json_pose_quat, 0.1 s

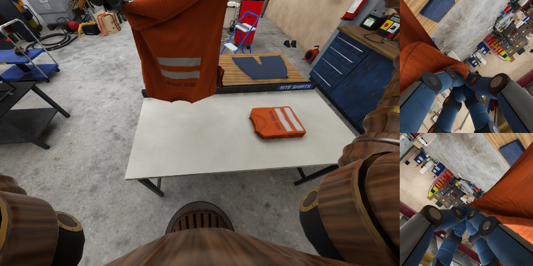R 836 -204 799, 91 2 -42, -2 100 0, 0, tips 0 -10 179, 7 0 183, -1 10 181, -12 2 181. L 831 237 724, 90 1 -43, -2 100 0, 3, tips 0 10 180, 14 -2 181, -1 -13 183, -6 -1 182. Base. Head -5 55. Camera 110 -6 835, 57 -5 -82, -9 -100 0
{"right": {"position": [0.836, -0.204, 0.799], "rotation": [0.538, -0.008, 0.843, 0.004], "gripper": 0.000, "thumb": [0.000, -0.010, 0.179], "index": [0.007, 0.000, 0.183], "middle": [-0.001, 0.010, 0.181], "ring": [-0.012, 0.002, 0.181]}, "left": {"position": [0.831, 0.237, 0.724], "rotation": [0.536, -0.007, 0.844, 0.004], "gripper": 0.003, "thumb": [0.000, 0.010, 0.180], "index": [0.014, -0.002, 0.181], "middle": [-0.001, -0.013, 0.183], "ring": [-0.006, -0.001, 0.182]}, "base": [0.000, 0.000, 0.000], "head": [-0.087, 0.958]}

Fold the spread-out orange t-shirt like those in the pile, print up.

{"right": {"thumb": [0.000, 0.022, 0.155], "index": [-0.043, 0.000, 0.141], "middle": [0.000, -0.036, 0.141], "ring": [0.036, 0.000, 0.141]}, "left": {"position": [0.831, 0.238, 0.725], "gripper": 0.000, "thumb": [0.000, -0.024, 0.155], "index": [-0.033, 0.000, 0.143], "middle": [0.000, 0.038, 0.139], "ring": [0.044, 0.000, 0.141]}, "head": [-0.089, 0.959]}
